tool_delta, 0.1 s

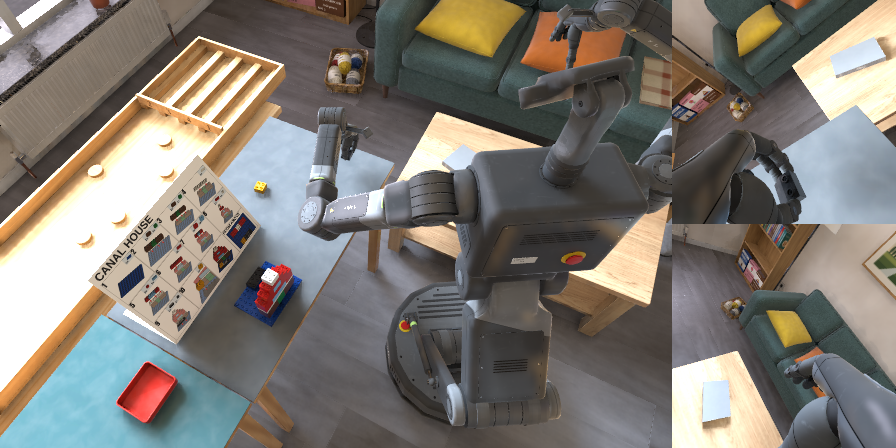R 547 786 993, 0 100 0, -5 0 100, 96, tips 15 -12 123, 21 106 124, 4 106 125, -13 107 122, -28 104 102. L -8 1144 982, -7 98 -16, -39 -18 -90, 26, tips 15 -28 124, 24 -69 125, 6 -69 125, -10 -40 62, -21 -40 55. Base. Camera 1207, -3 85 53, 100 4 0

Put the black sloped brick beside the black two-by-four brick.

R500500500500500500500 L493548484500503488485t504462483i498522493m500521491r500500498l500500498
